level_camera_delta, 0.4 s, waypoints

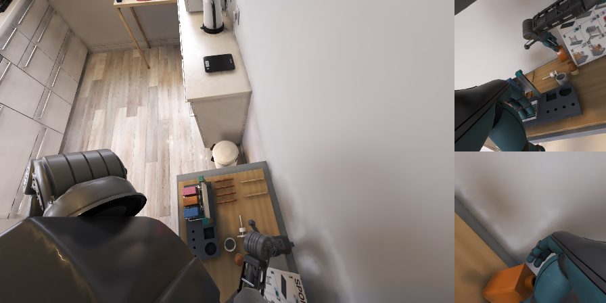R 215 773 -124, 6 94 -34, 99 0 16, 68, tips 15 5 124, 23 88 125, 6 89 126, -10 41 66. L -324 657 -174, 10 99 10, -85 14 -51, 52, tips 15 -13 125, 23 -81 126, 7 -80 125, -10 -40 66. Base. Camera 888, 0 92 39, 100 0 0

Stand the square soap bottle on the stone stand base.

R501523492501500501501t500500500i500500500m500500500r500500500 L500500500500500500501m500501500r500500500 B500500500
